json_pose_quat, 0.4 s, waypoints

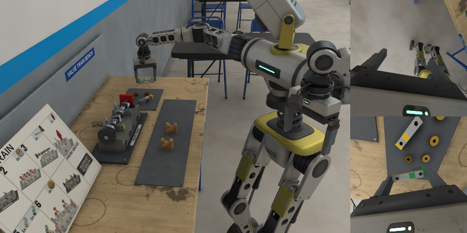R 282 -689 84, 1 -1 -100, 97 -25 1, 83. L 257 311 292, 0 0 -100, 0 -100 0, 110. Base. Camera 833 748 745, -38 -77 -50, -89 46 -4
{"right": {"position": [0.282, -0.689, 0.084], "rotation": [0.005, 0.791, 0.612, 0.001], "gripper": 0.083}, "left": {"position": [0.257, 0.311, 0.292], "rotation": [0.000, -1.000, 0.000, 0.000], "gripper": 0.110}, "base": [0.000, 0.000, 0.000]}

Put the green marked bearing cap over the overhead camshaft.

{"right": {"position": [0.346, -0.610, 0.124], "rotation": [0.001, 0.474, 0.881, 0.000], "gripper": 0.070}, "left": {"position": [0.258, 0.310, 0.292]}}
